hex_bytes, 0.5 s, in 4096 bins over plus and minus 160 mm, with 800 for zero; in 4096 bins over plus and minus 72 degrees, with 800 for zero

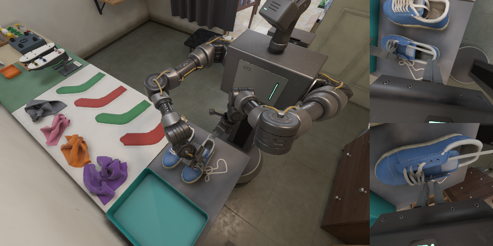R 50 814 321, 44 90 2, 55 -29 78, 12. L 122 780 449, -36 93 -5, 56 26 79, 0. Base. Camera 920, -4 83 56, 100 4 0

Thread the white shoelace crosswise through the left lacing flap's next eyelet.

92E8A17897FF93B7FEE30800800800800800800FF3800800800
